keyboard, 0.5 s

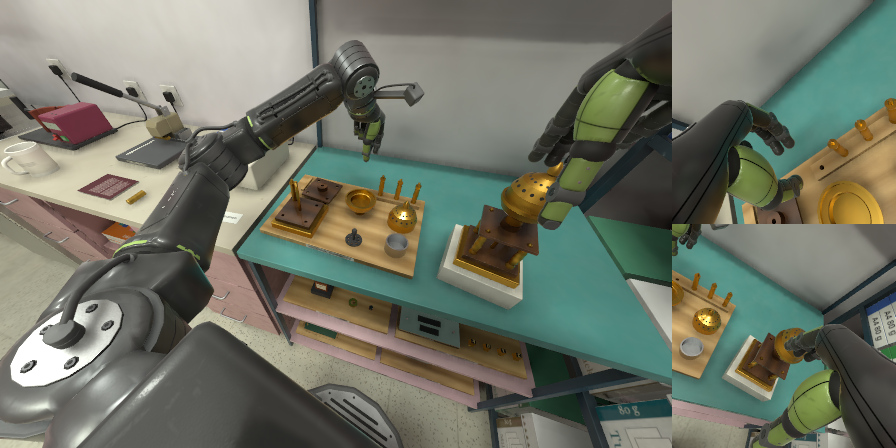R 210 130 186, 0 100 0, 50 0 87, 96, tips 15 -12 123, 21 106 124, 4 106 125, -13 107 122, -28 104 102. L 87 289 533, -1 100 1, -41 1 -91, 30, tips 15 -24 124, 24 -69 125, 7 -69 125, -10 -40 66, -21 -39 59. Camera 1325, 0 72 69, 100 0 0

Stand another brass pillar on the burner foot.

L> d43 f49 w7 q3 x1
